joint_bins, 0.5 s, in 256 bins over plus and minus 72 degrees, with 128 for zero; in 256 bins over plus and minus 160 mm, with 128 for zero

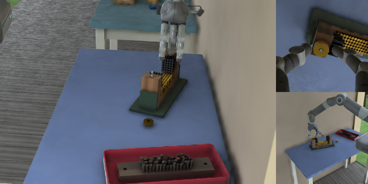R joints -14 55 1 70 -19 64 102, 720 176 150, 0 0 -100, -23 -97 0, 39, tips 0 -33 176, 30 112 167, 0 30 178, -30 114 165. Torso joints 850. Camera 414 -1291 729, 11 88 -46, 99 -11 4

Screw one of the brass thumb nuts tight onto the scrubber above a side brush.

140 130 149 128 105 130 36 67 128 128 128 128 135 123 128 128 128 128 132 125 128
